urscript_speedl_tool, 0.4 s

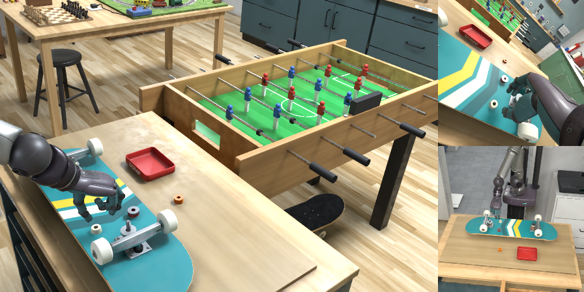R -225 659 781, 4 100 4, 81 -6 59, 34, tips 15 22 124, 24 71 125, 6 71 125, -10 40 66, -21 39 60. Camera 774, 3 52 85, 100 -6 0

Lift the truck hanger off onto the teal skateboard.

speedl(in_tool([-0.040, 0.020, -0.021, 0.02, 0.00, 0.74]), a=5)
rq_move(165)
set_thumb([0.000, 0.000, 0.000])
set_index([0.000, 0.000, 0.000])
set_middle([0.000, 0.000, 0.000])
set_ring([0.000, 0.000, 0.000])
set_little([0.000, 0.000, 0.000])
